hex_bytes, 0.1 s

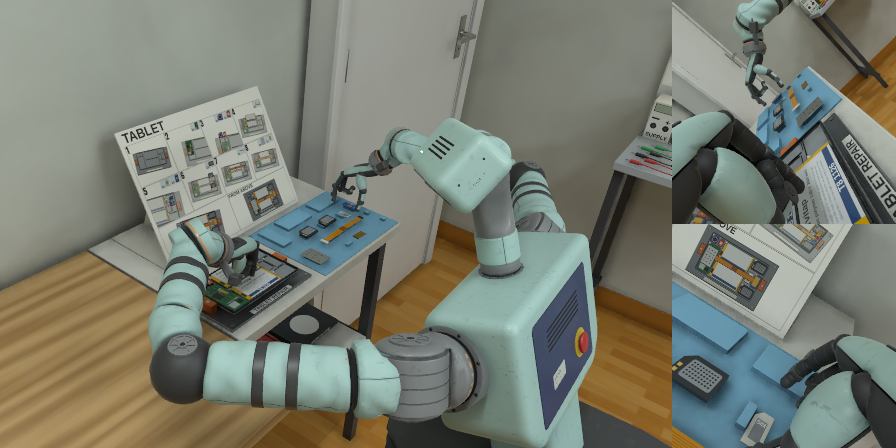R 99 785 1411, -19 94 -28, -82 0 58, 38, tips 13 5 105, 13 73 105, 6 36 62. L -95 767 1064, 17 95 28, -48 32 -82, 0, tips 18 -37 67, 14 -40 105, 5 -37 62. Base. Camera 814, 5 52 86, 100 -10 0

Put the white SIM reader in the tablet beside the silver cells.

8017FE805800800800BD87FF8238008007CA7FF800800800800800800800800800FFF800800800800800800800800800800800800
